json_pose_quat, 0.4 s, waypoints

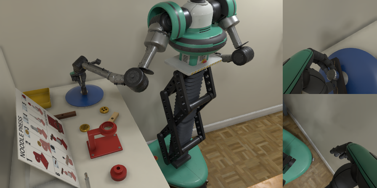R 134 -198 820, -42 -1 -91, 91 3 -42, 96, tips 15 -12 123, 21 106 124, 4 106 125, -13 107 122, -28 104 102. L 341 523 965, -1 -2 -100, -99 15 1, 18, tips 13 -32 123, 24 -66 125, 6 -64 125, -10 -41 57, -22 -41 52. Base. Camera -757 959 1711, 63 -51 -58, -62 -79 1
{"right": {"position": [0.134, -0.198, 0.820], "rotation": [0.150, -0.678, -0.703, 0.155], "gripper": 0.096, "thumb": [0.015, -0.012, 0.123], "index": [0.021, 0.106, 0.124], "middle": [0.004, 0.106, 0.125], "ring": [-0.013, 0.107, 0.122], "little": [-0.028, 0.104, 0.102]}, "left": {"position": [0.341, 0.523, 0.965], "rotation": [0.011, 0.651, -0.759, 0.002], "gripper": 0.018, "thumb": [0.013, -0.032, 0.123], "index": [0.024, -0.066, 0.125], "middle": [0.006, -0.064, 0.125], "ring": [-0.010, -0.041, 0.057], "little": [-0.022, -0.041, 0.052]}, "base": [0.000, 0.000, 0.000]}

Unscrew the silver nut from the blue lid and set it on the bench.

{"left": {"position": [0.341, 0.519, 0.964], "rotation": [0.011, 0.911, -0.412, 0.003], "gripper": 0.003, "thumb": [0.020, -0.056, 0.114], "index": [0.022, -0.052, 0.121], "middle": [0.005, -0.053, 0.120], "ring": [-0.011, -0.042, 0.056], "little": [-0.021, -0.042, 0.051]}}
